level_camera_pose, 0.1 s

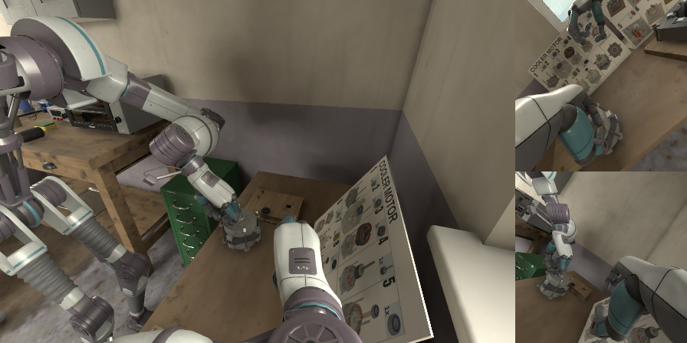R 46 365 294, 7 82 56, 10 -57 82, 19, tips 24 31 133, 25 86 135, 8 54 93. L -117 455 507, 7 99 15, -89 -1 45, 0, tips 24 -45 134, 27 -71 136, 9 -54 93. Base. Camera 535, -2 51 86, 100 4 0
R512591324507582556510443582019t500500500i500500500m500500500 L471614377507599515411499545000t500500500i500500500m500500500 B500500500

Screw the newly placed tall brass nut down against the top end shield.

Rt500499500m500501500 L471614377508599515410500543000t501498498i500502498m500500498
